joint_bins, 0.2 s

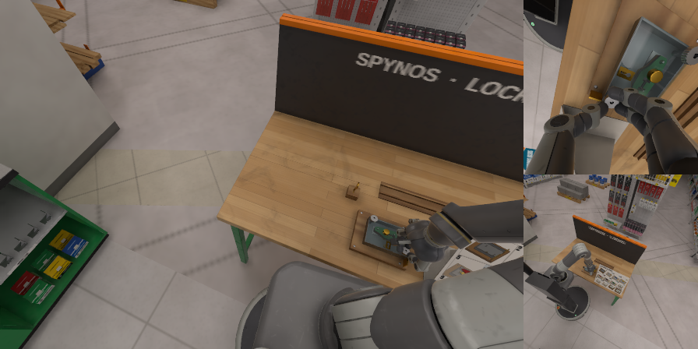R joints 63 35 30 141 -99 21 32, 361 -220 924, 10 -12 -99, 96 26 7, 9, tips 0 -16 174, 30 4 172, 0 17 178, -30 99 175. Torso joints 880. Base. Head 17 58. Camera 6 177 1735, 51 16 -84, 29 -96 0

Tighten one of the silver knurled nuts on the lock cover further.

126 130 131 126 139 139 171 0 128 128 128 128 129 128 128 127 127 128 126 129 128 128 128 128 128 128
